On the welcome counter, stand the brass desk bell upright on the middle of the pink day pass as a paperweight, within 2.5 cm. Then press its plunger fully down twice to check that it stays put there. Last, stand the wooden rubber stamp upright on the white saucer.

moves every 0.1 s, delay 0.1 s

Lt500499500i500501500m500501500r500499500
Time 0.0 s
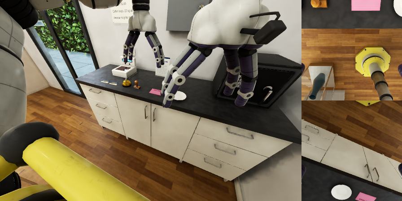C538 R542548318500600500400500497201t529383735i529616735m471616735r471384735e639484254 L489548416500600500591500458202t529617735i529383735m471383735r471617735e393486351

L496504505500498500500t500488500i500512500m500512500r500488500
L489510513500494500500
L481518521500490500500t500490500i500511500m500511500r500489500
L476523527500488500500t500494500i500511500m500511500r500489500
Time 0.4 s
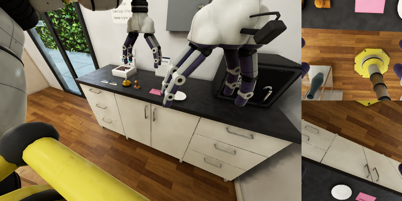C538 R542548318500600500400500497201t529383735i529616735m471616735r471384735e639484254 L486551419500600500593500464185t529605735i529395735m471395735r471605735e392487352

L472526531500486500500t500495500i500511500m500511500r500489500e488512506
L471527533500485499500t500494500i500511500m500511500r500489500e488512506
L470528534501484500500t500493500i500511500m500511500r500489500e489513506
L469529534501484500500t500492500i500511500m500511500r500489500e487521511
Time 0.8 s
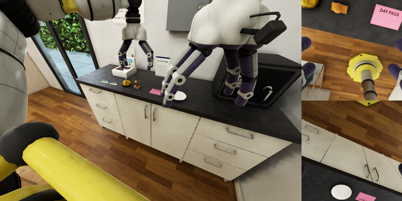C538 R542548318500600500400500497201t529383735i529616735m471616735r471384735e639484254 L475562432500600499599499484163t529597735i529409735m471409735r471592735e388492355

L470528534501484500500t500492500i500511500m500511500r500489500e486525513
L469528535501484500500t500492500i500511500m500511500r500489500
L470528534502485501500t500491500i500511500m500511500r500489500
L471528533502485501500t500491500i500511500m500511500r500488500e493522510
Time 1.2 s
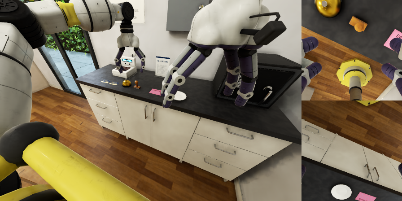C538 R542548318500600500400500497201t529383735i529616735m471616735r471384735e639484254 L461574447501600498600499508138t529586735i529423735m471423735r471577735e383502360

L471528533502485501500t500491500i500511500m500511500r500488500e493525511
L471528533502485501500t500490500i500512500m500512500r500488500
L474525530502486501500t500490500i500512500m500512500r500488500
L478520525502488501500t500490500i500505500m500505500r500495500
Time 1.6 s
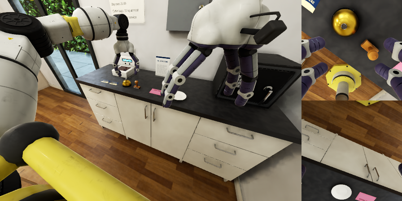C538 R542548318500600500400500497201t529383735i529616735m471616735r471384735e639483254 L449586461500600499595500531111t529574735i529437735m471437735r471563735e382511365

L483516519502491501500t500489500i500505500m500505500r500495500
L488512515502494500500t500489500
L493507509502497500500t500498499i500505499m500505499r500495499
Lt500492498i500517497m500517497r500484497
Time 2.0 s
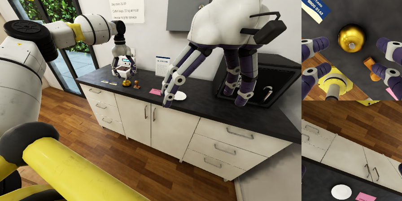C538 R542548318500600500400500497201t529383735i529616735m471616735r471384735e639484254 L442592468501600499591500542091t529560735i529443735m471443735r471557735e383517367

L500499500501500501500t500496499i500505499m500505499r500495499
Lt500488499i500511499m500511499r500489499
L501500500t500500501i500491502m500491502r500509502
L500507500
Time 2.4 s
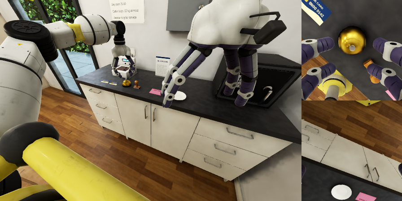C538 R542548318500600500400500497201t529383735i529616735m471616735r471384735e639484254 L442592469500600500590500543072t529552733i529455733m471455733r471545733e382517367

L500518500
L500528501e491517504
L500533501e491520505
L500531500
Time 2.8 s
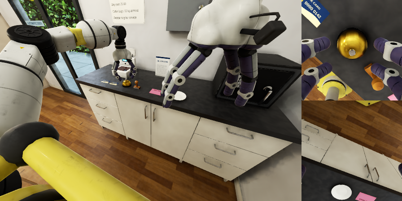C538 R542548318500600500400500497201t529383735i529616735m471616735r471384735e639484254 L442601469500600500590500543085t529556734i529445735m471445735r471555735e381520368

L500528500
L500522500
L499519500t500499500i500502500m500502500r500499500
L499512500t500488500i500512500m500512500r500488500
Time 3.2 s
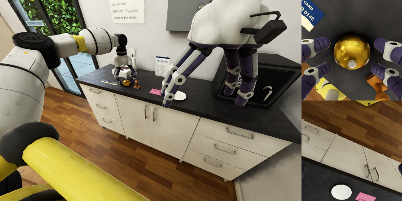C538 R542548318500600500400500497201t529383735i529616735m471616735r471384735e639484254 L442612469500600500590501543085t529556734i529445735m471445735r471555735e379526370

L500506500i500512500m500512500
Lt500488500i500513500m500513500r500487500
Lt500488500i500513500m500513500r500487500
Lt500499500i500502499m500502499r500498499
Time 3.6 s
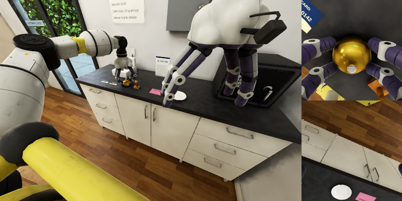C538 R542548318500600500400500497201t529383735i529616735m471616735r471384735e639484254 L442614469500600500590500543059t529542735i529458735m471457735r471543735e378527370

Lt500495498i500510497m500511497r500490497
Lt500488495i500519493m500520493r500481493
Lt500484495i500524492m500525492r500475492
L500498500i500523493r500476493
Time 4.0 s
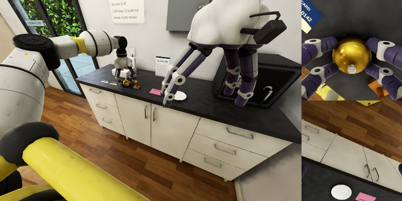C538 R542548318500600500400500497201t529383735i529616735m471616735r471384735e639484254 L442614469500600500590500543056t530541734i529460734m471459734r471542734e378527370

L501490499
L502480499m500523493
L505468498
L510461496
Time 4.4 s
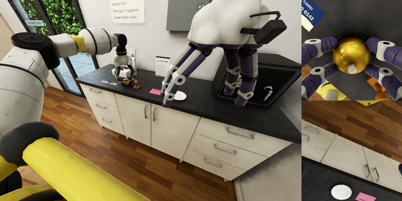C538 R542548318500600500400500497201t529383735i529616735m471616735r471384735e639484254 L442611469500600500590500543055t530540734i529460734m471460734r471541734e378526370

L519459492
L528460488e518479497
L538467484e522479497
L544475481
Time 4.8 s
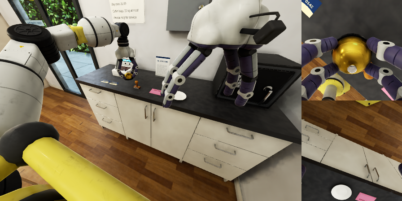C538 R542548318500600500400500497201t529383735i529616735m471616735r471384735e639484254 L451593465501600500590499543055t530540734i529460734m471460734r471541734e383519368

L548485479
L549492479
L549496479
L550498478e525492500
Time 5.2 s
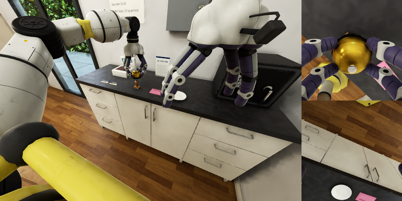C538 R542548318500600500400500497201t529383735i529616735m471616735r471384735e639484254 L471587456499600501590500543055t530540734i529460734m471460734r471541734e392514368

L550500478e526492500
L549501479e526495501
L550503479e527497501
L548507479
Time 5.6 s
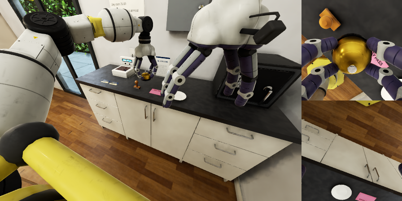C538 R542548318500600500400500497201t529383735i529616735m471616735r471384735e639484254 L492587447499600500590501543055t530540734i529460734m471460734r471541734e404511369

L546513479
L542518482
L532523487
L521525491
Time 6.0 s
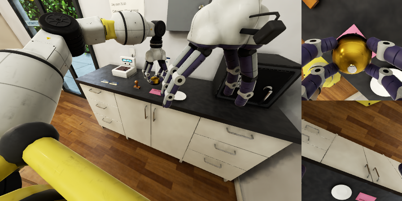C538 R542548318500600500400500497201t529383735i529616735m471616735r471384735e639484254 L511594439499600500590501543055t530540734i529460734m471460734r471541734e415511369

L510523495
L503516498
L500508500
Le497498499
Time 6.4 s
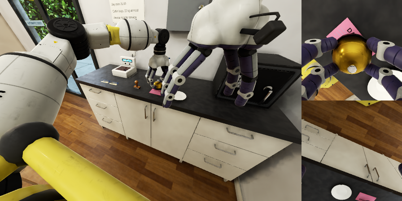C538 R542548318500600500400500497201t529383735i529616735m471616735r471384735e639484254 L515602437499600500590501543055t530540734i529460734m471460734r471541734e418515371

hold
hold
L499510500
L500521500
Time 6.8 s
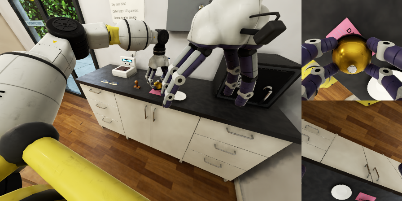C538 R542548318500600500400500497201t529383735i529616735m471616735r471384735e639484254 L515603437500600500590500543055t530540734i529460734m471460734r471541734e418515371

L500525500
L500519500
L500512499
L500511499t499489497i501517496m501517496r501483496
